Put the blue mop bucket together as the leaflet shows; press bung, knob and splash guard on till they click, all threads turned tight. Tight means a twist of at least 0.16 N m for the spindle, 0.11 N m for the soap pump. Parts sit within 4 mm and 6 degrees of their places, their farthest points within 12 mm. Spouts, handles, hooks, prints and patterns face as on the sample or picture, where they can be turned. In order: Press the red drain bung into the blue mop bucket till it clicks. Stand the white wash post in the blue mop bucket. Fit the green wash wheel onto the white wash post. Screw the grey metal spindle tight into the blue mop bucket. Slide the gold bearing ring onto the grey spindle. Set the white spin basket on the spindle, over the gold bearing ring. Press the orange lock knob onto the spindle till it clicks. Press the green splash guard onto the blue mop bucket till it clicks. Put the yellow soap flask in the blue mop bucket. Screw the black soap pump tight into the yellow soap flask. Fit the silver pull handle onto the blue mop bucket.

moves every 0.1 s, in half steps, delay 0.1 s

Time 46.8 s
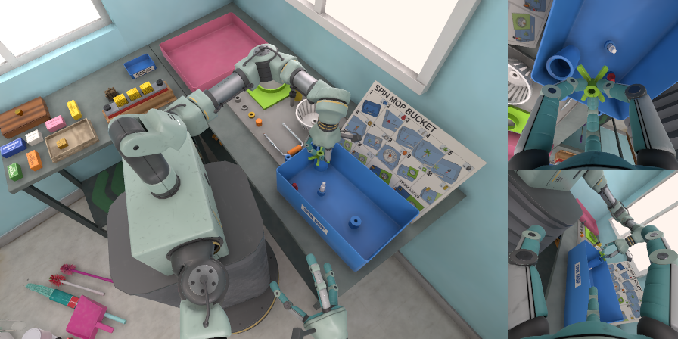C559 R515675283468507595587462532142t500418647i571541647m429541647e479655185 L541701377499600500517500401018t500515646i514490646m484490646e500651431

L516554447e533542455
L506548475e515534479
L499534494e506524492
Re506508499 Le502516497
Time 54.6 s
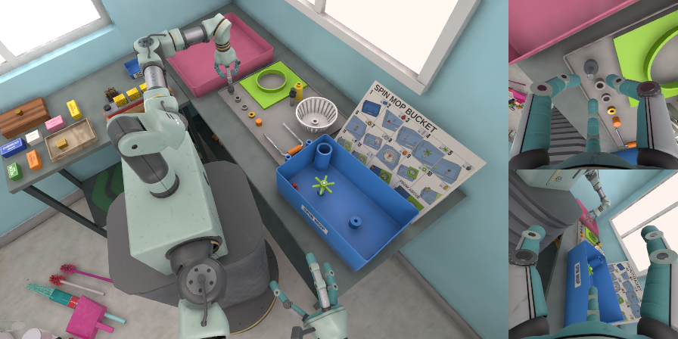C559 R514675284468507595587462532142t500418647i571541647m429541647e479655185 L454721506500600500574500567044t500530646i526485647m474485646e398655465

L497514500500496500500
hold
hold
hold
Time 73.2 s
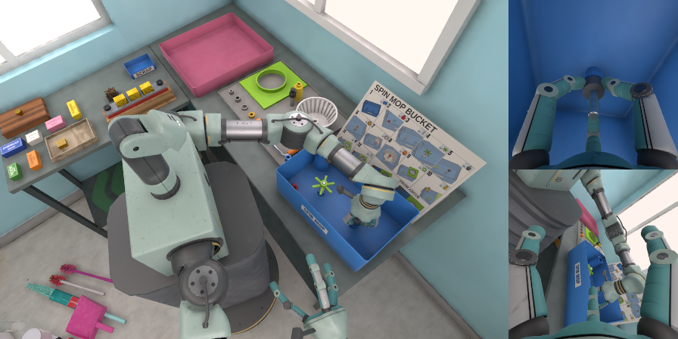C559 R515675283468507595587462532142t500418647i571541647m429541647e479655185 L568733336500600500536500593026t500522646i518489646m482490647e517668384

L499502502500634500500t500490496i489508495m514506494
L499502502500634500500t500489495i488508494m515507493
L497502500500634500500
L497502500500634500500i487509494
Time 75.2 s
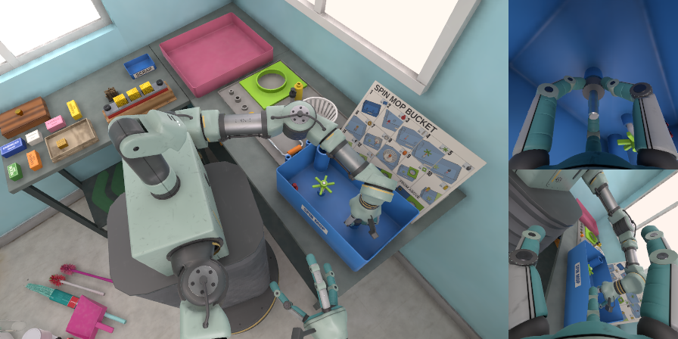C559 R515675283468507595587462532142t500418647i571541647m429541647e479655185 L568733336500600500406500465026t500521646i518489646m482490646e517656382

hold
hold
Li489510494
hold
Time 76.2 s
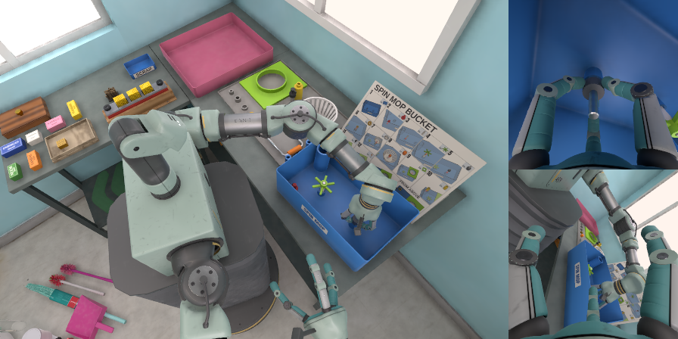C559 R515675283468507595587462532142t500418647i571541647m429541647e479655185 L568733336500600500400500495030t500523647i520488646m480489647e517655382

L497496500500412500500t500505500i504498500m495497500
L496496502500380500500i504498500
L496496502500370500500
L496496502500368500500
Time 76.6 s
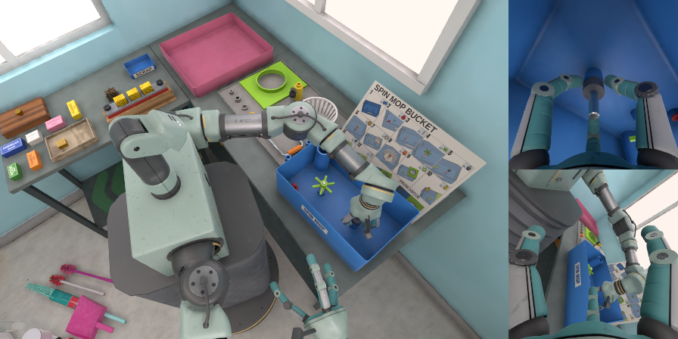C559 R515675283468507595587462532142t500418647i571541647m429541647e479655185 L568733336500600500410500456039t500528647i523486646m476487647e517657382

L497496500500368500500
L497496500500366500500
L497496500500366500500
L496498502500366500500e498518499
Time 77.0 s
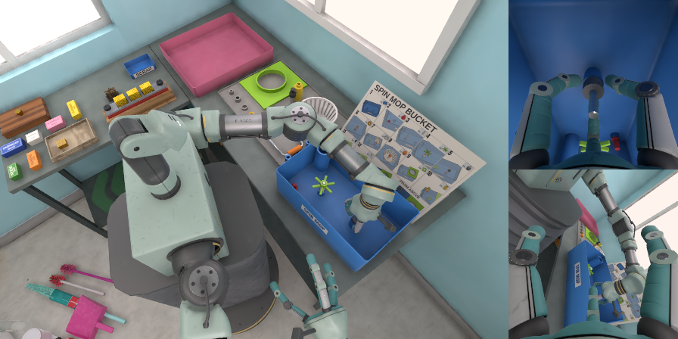C559 R515675283468507595587462532142t500418647i571541647m429541647e479655185 L568733336500600500468500405042t500529647i525486646m474486647e517658382

Re504500501 L496496502501368498500
L498496503501368498500
L496500502501366498500
L497496500500366500500
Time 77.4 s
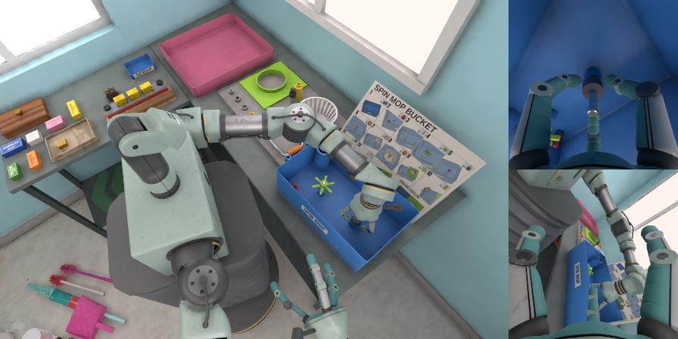C559 R515675283468507595587462532142t500418647i571541647m429541647e479655185 L568733336500600500554500416042t500529647i525485646m474486647e517661383

L497496500500366500500
L499496502500368500500
L496498502500368500500
L498498503500366500500
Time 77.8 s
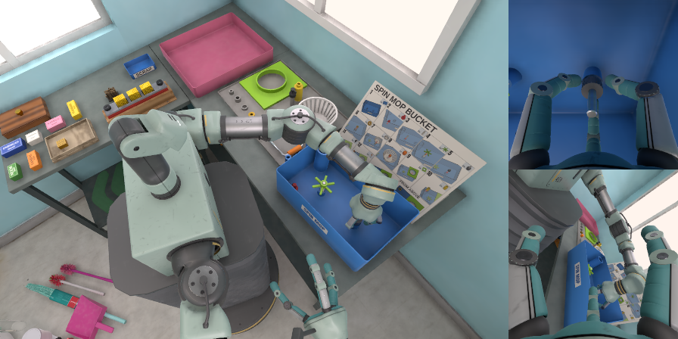C559 R515675283468507595587462532142t500418647i571541647m429541647e479655185 L568732336500600500598500480042t500529647i525485646m474486647e517663383

L496498502500366500500
L497496500500366500500
L497496500501368498500
L496498502500368500500e499522494
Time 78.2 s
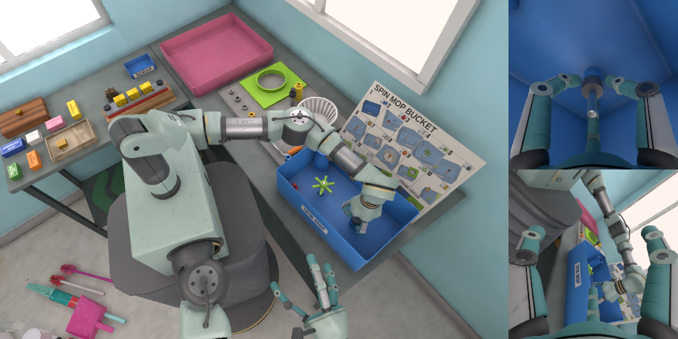C559 R515675283468507595587462532142t500418647i571541647m429541647e479655185 L568732336500600500588500548042t500529647i525485646m474486647e517665384

L496498502500368500500
L496498502500366500500
L497496500500366500500
L496496499500366500500
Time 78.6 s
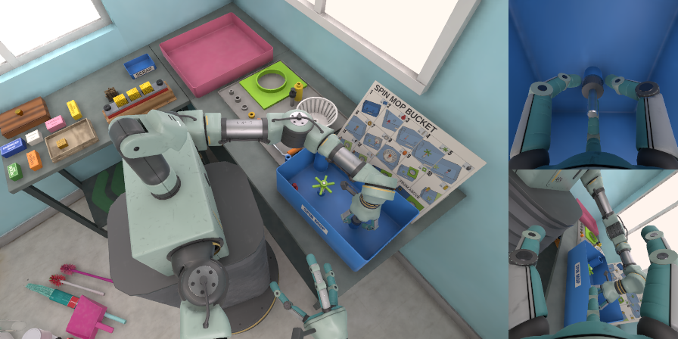C559 R515675283468507595587462532142t500418647i571541647m429541647e479655185 L568733336500600500518500598042t500529647i525485646m474486647e516669384

L496496499500366500500e495528489
L494498501500368500500
L496498502500374500500
L498498503500412500500
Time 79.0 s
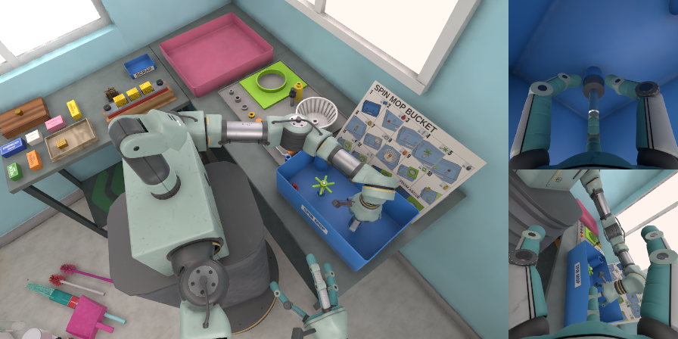C559 R515675283468507595587462532142t500418647i571541647m429541647e479655185 L568732336500600500442500582042t500529647i525485646m474486647e516674384

L497498500500454500500
L497498500
hold
hold
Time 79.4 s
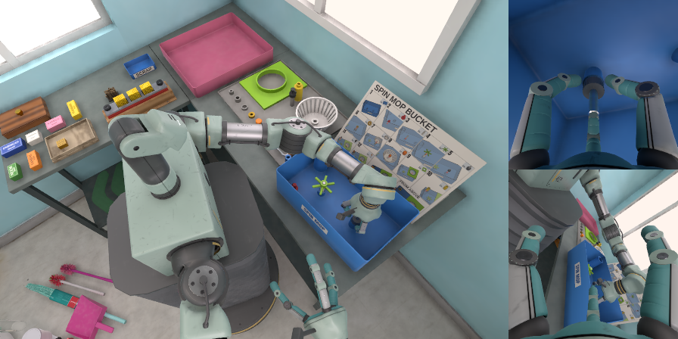C559 R515675283468507595587462532142t500418647i571541647m429541647e479655185 L568733336500600500421500561042t500529647i525485646m474486647e515675383

hold
hold
L495496504
hold
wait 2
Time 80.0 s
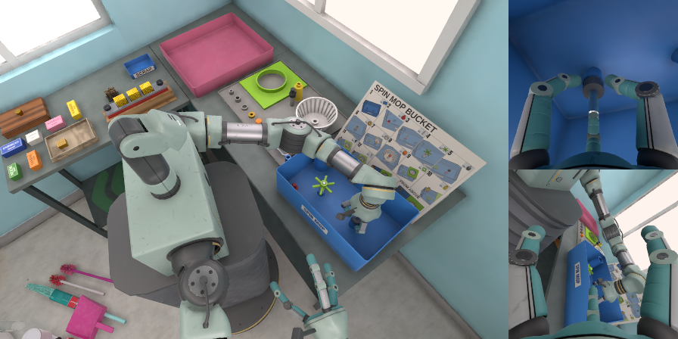C559 R515675283468507595587462532142t500418647i571541647m429541647e479655185 L568732336500600500421500561042t500529647i525485646m474486647e515675384

L498498503
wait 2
Lt500495500i496502500m506502499
L496498502
Lt500495500i496502500m505502500
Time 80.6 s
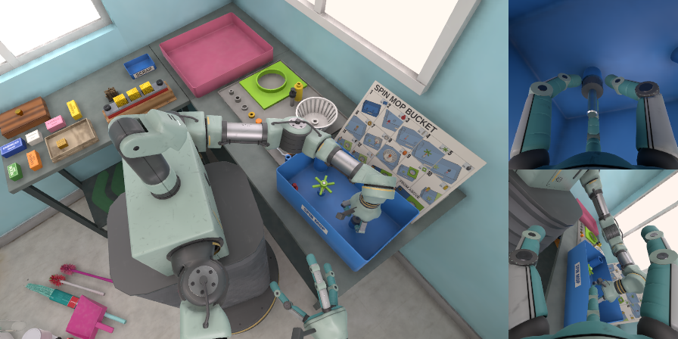C559 R515675283468507595587462532142t500418647i571541647m429541647e479655185 L568733336500600500421500561040t500528647i524486646m475486647e515675384

Lt500495500i496502500m504502500
L497498500t500495500i496502500m504503500
L497498500500506500500t500495500i501500500m504503500
L497498500500544500500t500499499i498502499m502502499
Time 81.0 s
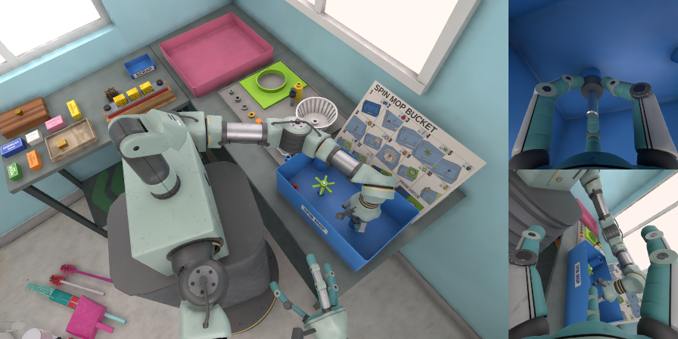C559 R515675283468507595587462532142t500418647i571541647m429541647e479655185 L568733336500600500421500561029t500521647i520488647m481489647e515675384

L497498500500586500500t500495498i493505497m507504497
L497500500500618500500t500492496i489507495m511505494
L497500500500630500500i490506496
L496500502498632499500i491505496m511504495
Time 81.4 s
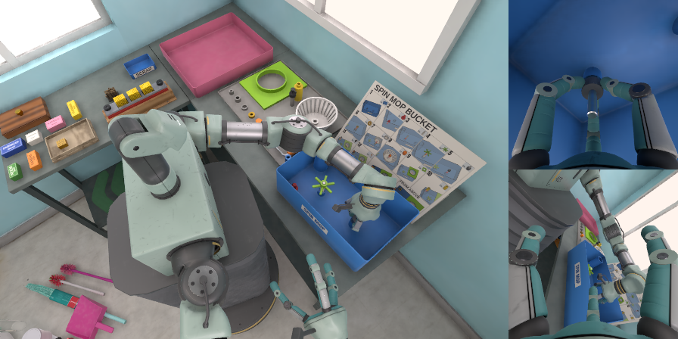C559 R515675283468507595587462532142t500418647i571541647m429541647e479655185 L568733336500600500451500587027t500520646i519489646m481490647e516673384

L496502502498634499500t500493497m510504496
L497502500500634500500i491506496m511504495
L497504500500634500500t500492497i490507496m513505495
L497504500500634500500t500491496i489508495m515506494
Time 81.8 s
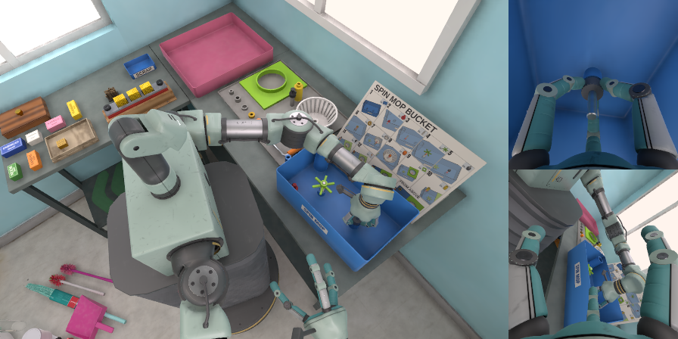C559 R515675283468507595587462532142t500418647i571541647m429541647e479655185 L568733336500600500537500593026t500520646i519488646m481490646e517668384

L496504502500634500500t500490496i488508495
L496502502500632500500
L494502501500632500500i488507494e500496493
L494502501500632500500m515506493
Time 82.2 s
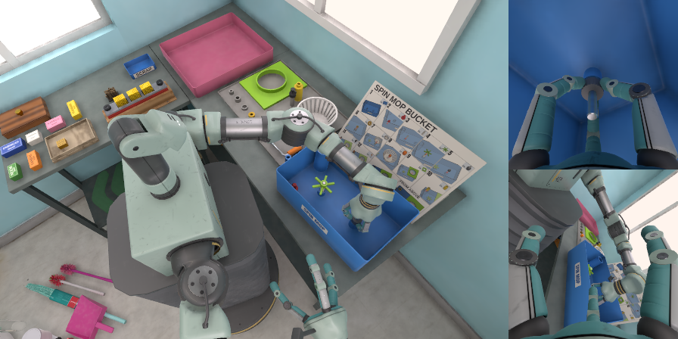C559 R515675283468507595587462532142t500418647i571541647m429541647e479655185 L568733336500600500588500547026t500520646i519489646m481490646e517665384

L494502501500634500500
L496502502500634500500
L496502502500634500500
L495502504500634500500
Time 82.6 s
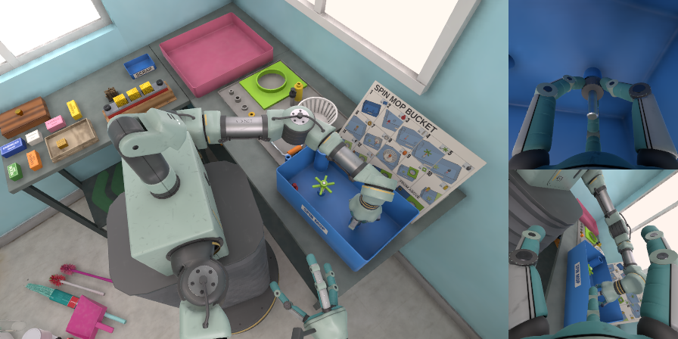C559 R515675283468507595587462532142t500418647i571541647m429541647e479654185 L568733336500600500592500461026t500520646i519489646m482490646e517662383

L495502504500634500500
L495502504500632500500
L495502504500632500500
L496502505500632500500
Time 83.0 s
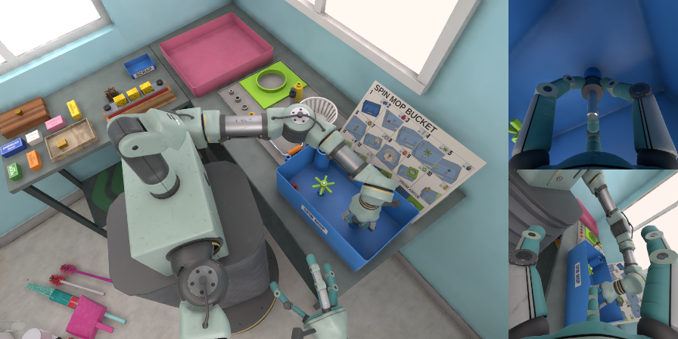C559 R515675283468507595587462532142t500418647i571541647m429541647e479654185 L568733336500600500537500407026t500520646i519489646m482490646e517660383

L496502505500634500500
L496502505500634500500
L498502503500634500500
L498502503500634500500e499504494
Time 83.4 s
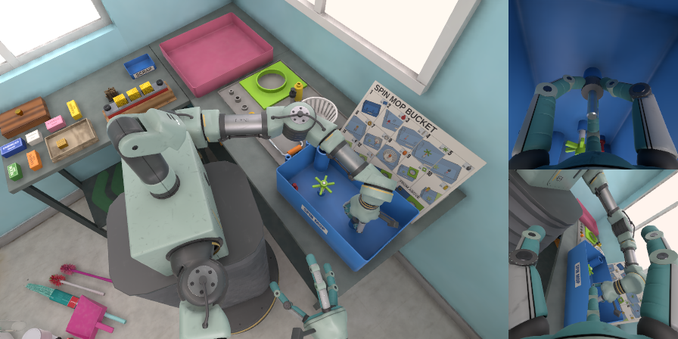C559 R515675283468507595587462532142t500418647i571541647m429541647e479654185 L568733336500600500468500405026t500520646i519489646m482490646e517658383

L498502503500634500500
L498502503500634500500
L498500503500626500500
L498500503500588500500
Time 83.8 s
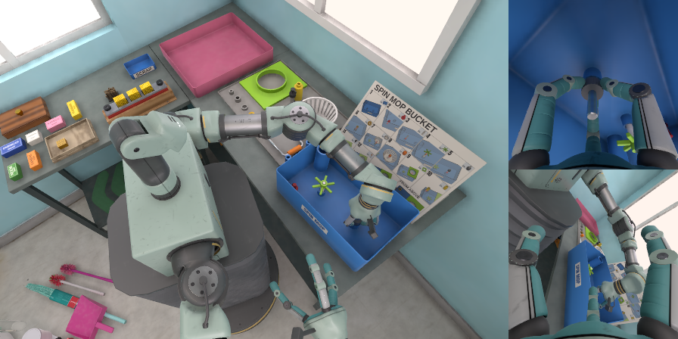C559 R515675283468507595587462532142t500418647i571541647m429541647e479656185 L568733336500600500406500465026t500520646i519489646m482490646e517657382

L498500503500546500500
hold
hold
hold
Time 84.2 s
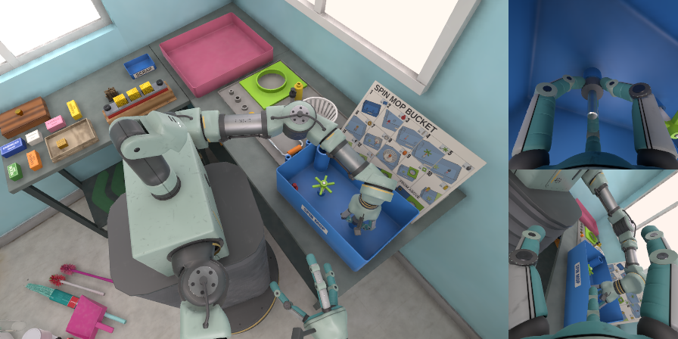C559 R515675283468507595587462532142t500418647i571541647m429541647e479656185 L568733336499600500400499494026t500520646i519489646m482489646e517657382

Lt500492497i490504497m510505496
L497498500t500497499i496502499m504502499
L497496500t500501500i501500500m499500500
L497496500501492498500t500502500i502499500m498499500
L497496500501454498500t500503500i503498500m498498500
L497496500500412500500t500504500i503498500m497498500
L496496502500380500500t500506500i503498500m496497500
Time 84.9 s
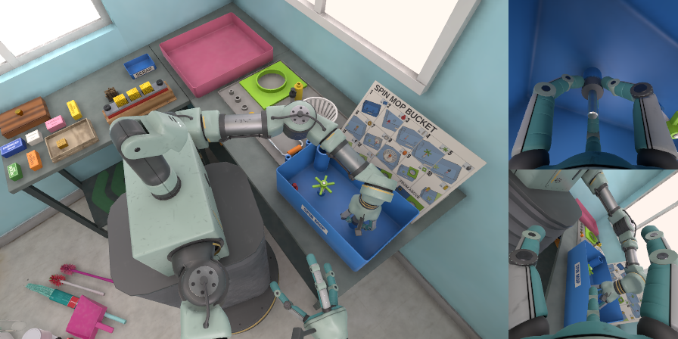C559 R515675283468507595587462532142t500418647i571541647m429541647e479656185 L568733336500600500401500488031t500523646i522488646m480488646e517656382

L496496502500368500500m496498500
L497496500501366498500
L497496500500366500500
L497496500500366500500
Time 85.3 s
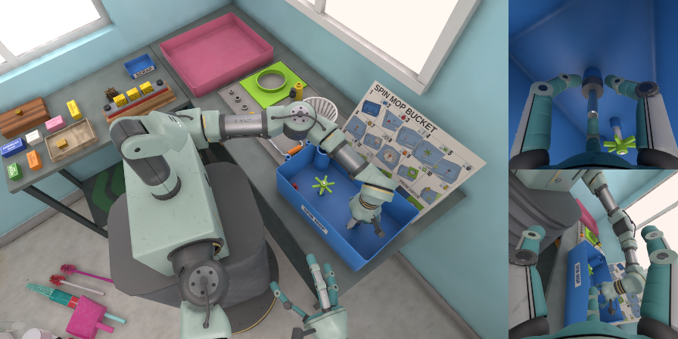C559 R515675283468507595587462532142t500418647i571541647m429541647e479656185 L568733336500600500443500418041t500528646i525486646m476486646e517657382

L497496500498364499500e500518500
L497496500501364498500
L498498503501364498500
L498500503500366500500
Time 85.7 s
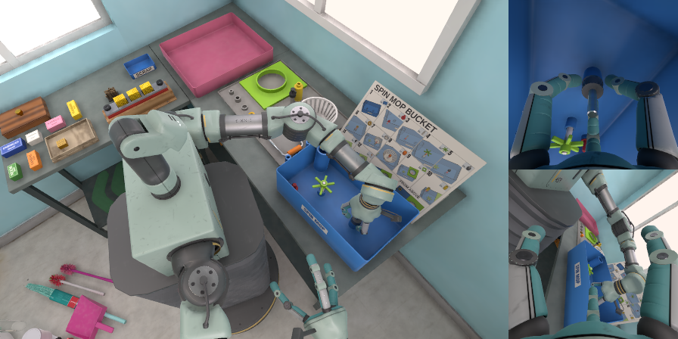C559 R515674283468507595587462532142t500418647i571541647m429541647e479654185 L568733336500600500520500402041t500529646i525486646m475486646e517660383

L496498502500366500500
L496496502500366500500
L497496500500366500500
L496496502500366500500
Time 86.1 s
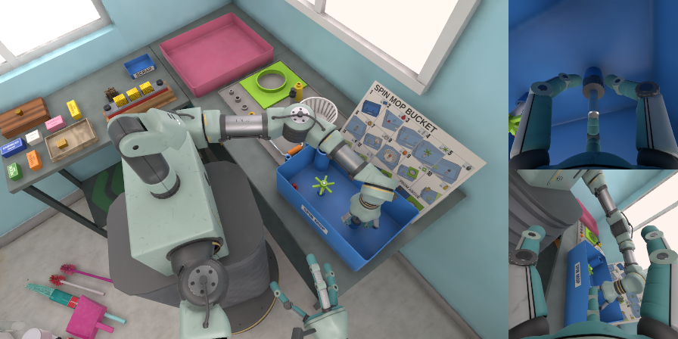C559 R515675283468507595587462532142t500418647i571541647m429541647e479654185 L568733336500600500584500446041t500529646i525486646m475486646e517662384

L498498503500366500500e500520497
L496498502500366500500
L496498502500372500500
L497494500500410500500
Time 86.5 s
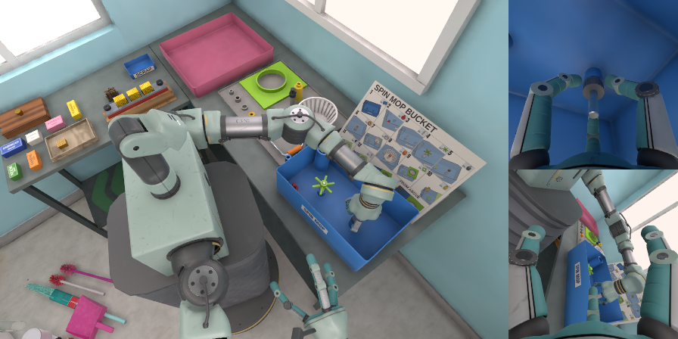C559 R515675283468507595587462532142t500418647i571541647m429541647e479656185 L568733336500600499597500523041t500529646i525486646m475486646e517665385

L497496500500452500500
hold
hold
hold
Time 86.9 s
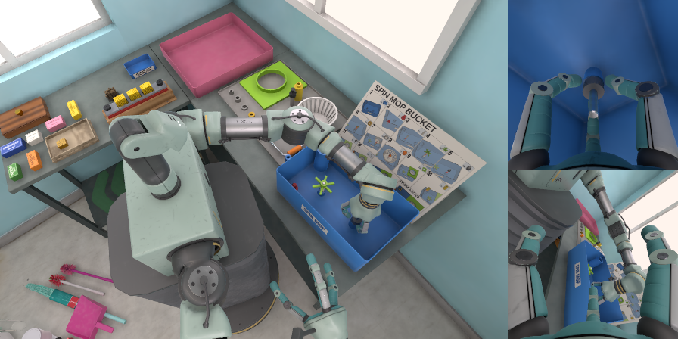C559 R515675283468507595587462532142t500418647i571541647m429541647e479655185 L568733336500600500586500551041t500529646i525486646m475486646e517665385

Lt500496500i497501500m503502500
L496500502i496502500m504502500
Lt500495500m504502500
Lt500496500i497502500m504502500
Lt500496500i497502500m504503500
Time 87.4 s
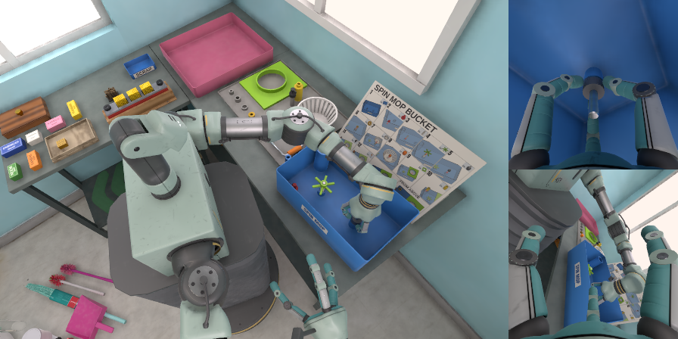C559 R515675283468507595587462532142t500418647i571541647m429541647e479655185 L568733336500600500586500551032t500524646i521488646m479488646e517665385

L499496502500506500500t500498500i497502500m504503500
L499498502500540500500t500501500i496502501m499500500
L496498502500580500500t500498500i499500500m502501499
L496500502500612500500t500494498i495504497m508504497
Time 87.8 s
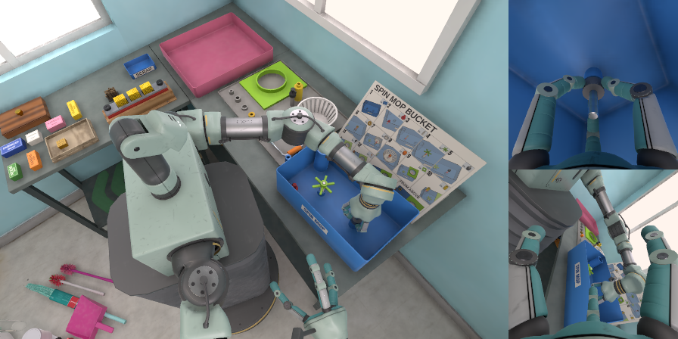C559 R515675283468507595587462532142t500418647i571541647m429541647e479655185 L568733336500600500589501546029t500523647i519489647m480489647e517665384

L497500500500622500500t500491497i491506495m513506495
L497500500500624500500t500490496i491506495m513507494
L497500500500624500500t500492496i493505496m511505495e500500490
L496500502500624500500t500493497
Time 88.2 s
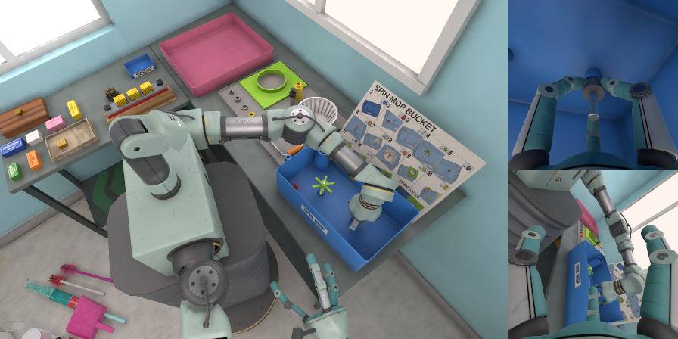C559 R515675283468507595587462532142t500418647i571541647m429541647e479656185 L568734336499600500596501471026t500521647i518490646m481489646e517662383

L496500502500624500500m510505496
L496498502498624499500t500492497i492505496m510506496
L496498502500624500500t500491497i490506496m511507495
L496498502500624500500t500490496i489507495m513507494
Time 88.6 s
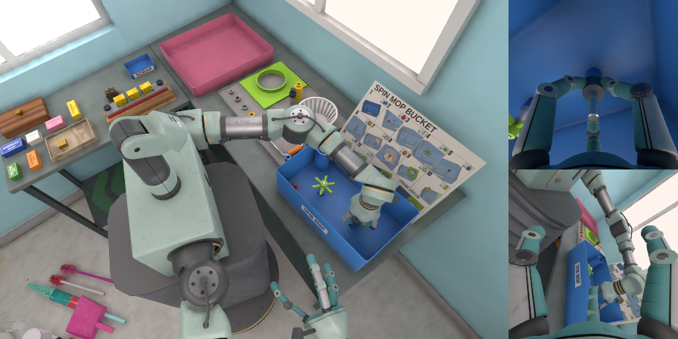C559 R515675283468507595587462532142t500418647i571541647m429541647e479656185 L568734336500600500558501419026t500521646i518490646m482489646e517661383

L496498502500624500500t500492497i492505497m509505496
L497498500499624502500t500491496i491505496m511506495
L497498500499624502500t500490496i490506495m512507495
L496498502500624500500t500489495i488507494m513507493
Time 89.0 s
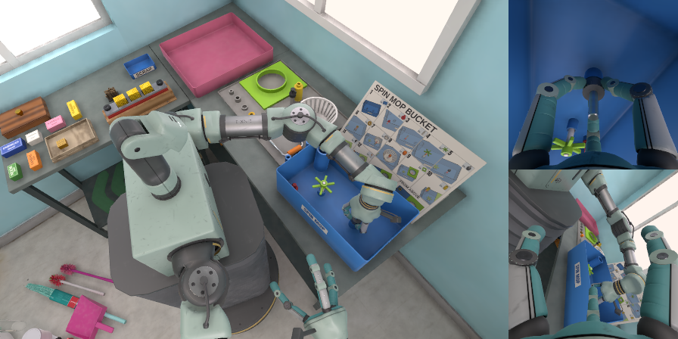C559 R515675283468507595587462532142t500418647i571541647m429541647e479656185 L568734336499600500479500402026t500521646i518490646m482490646e517659382

L496498502500616500500t500492497i493506497m510504496
L496498502500582500500i493508496m512503495
L496498502500544500500t500490496i493511495m515502495
Lt500489495i492515494m516500494
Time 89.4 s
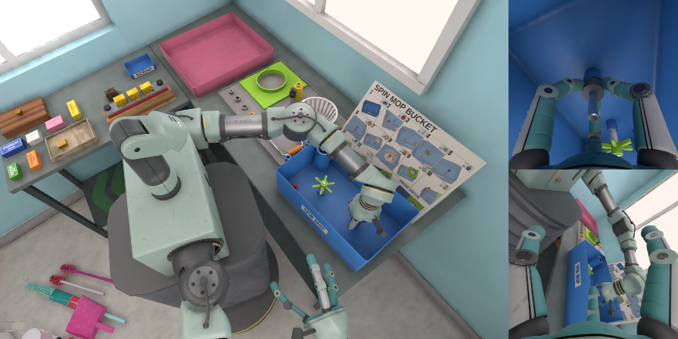C559 R515675283468507595587462532142t500418647i571541647m429541647e479656185 L568734336500600501427500432026t500521646i516485646m481494646e517657382

Li492516494m516498495
Li493517494
Lt500492497i492509496m510502497
Lt500497499i498504499m504499499
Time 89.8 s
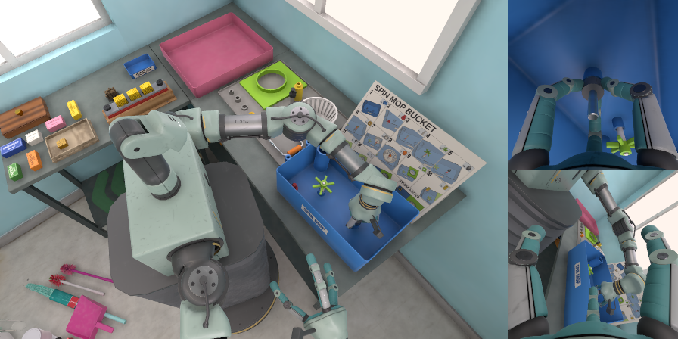C559 R515675283468507595587462532142t500418647i571541647m429541647e479656185 L568734336500600501425500434027t500522646i516485646m480495646e517657382

L499496502t500501500i501500500m499500500
L499494502t500502500i502499500m499498500
L499490502t500503500i503499500m498498500
L497474500t500504500i504498500m497497500
L497454500t500506500i506499501m495493500
L496428502i506501501
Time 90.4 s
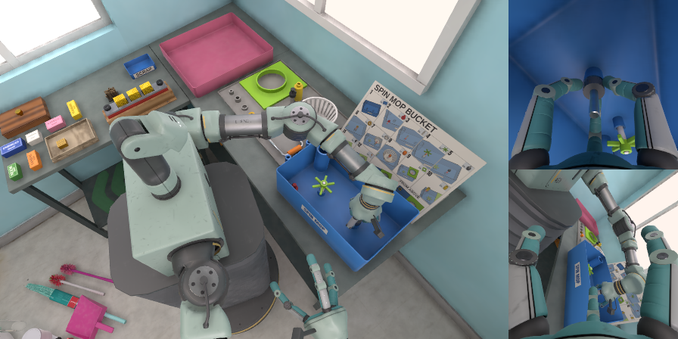C559 R515675283468507595587462532142t500418647i571541647m429541647e479656185 L568732336500600501425500434035t500526647i520483646m477492646e517655382

L495410504498498499500m498495500
L488392513499494494500i503501500
L476386530497490490500m500498500
L459396557496486485500e476430598
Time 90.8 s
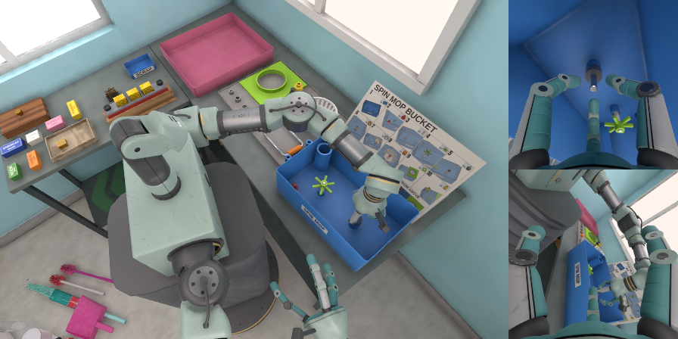C559 R515675283468507595587462532142t500418647i571541647m429541647e479656185 L568719336501600500425501433043t500530647i525484647m474486646e517647384

L443418579495484484500e465446627
L431444598495482484500
L426466607496482485500
L422480609499482484500
